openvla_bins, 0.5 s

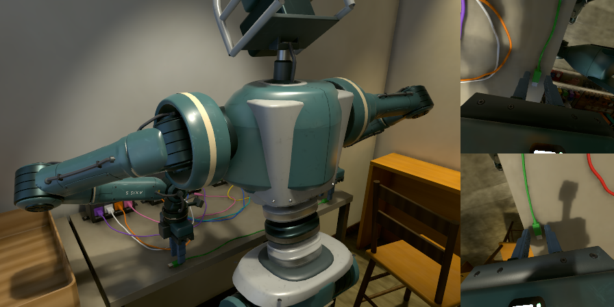R 370 161 1250, 0 94 34, -58 -28 77, 30. L -146 285 901, -1 94 34, 59 28 -76, 30. Base. Camera 609, 1 -94 -34

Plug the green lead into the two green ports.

129 142 133 128 128 128 69 128 142 133 128 128 128 69 128 128 128
